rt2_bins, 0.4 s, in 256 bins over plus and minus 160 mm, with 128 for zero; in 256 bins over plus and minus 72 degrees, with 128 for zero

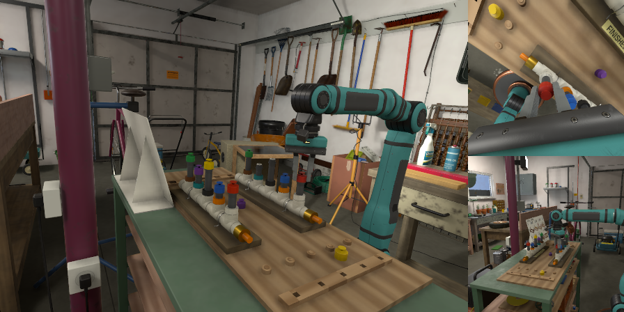R 518 -3 150, 0 0 -100, 74 -67 0, 28. Camera 1125 526 376, -55 -80 -22, -83 55 6

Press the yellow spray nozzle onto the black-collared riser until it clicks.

0 128 128 132 128 128 128 156
